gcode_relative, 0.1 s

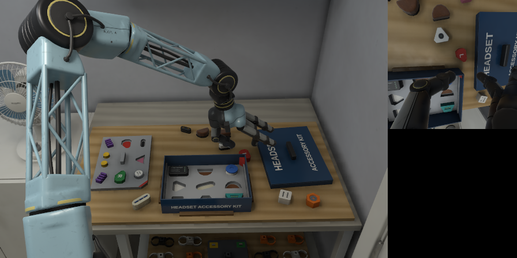R 603 -460 115, 6 -20 -98, -26 -95 18, 50, tips 0 -4 171, 30 126 155, 0 69 178, -30 126 155. Base. Camera -302 -151 943, 77 -15 -63, -22 -98 -3

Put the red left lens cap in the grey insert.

G91 G1 X7.9 Y-14.3 Z-8.0 A2.3 B1.3 C3.4 S51.3
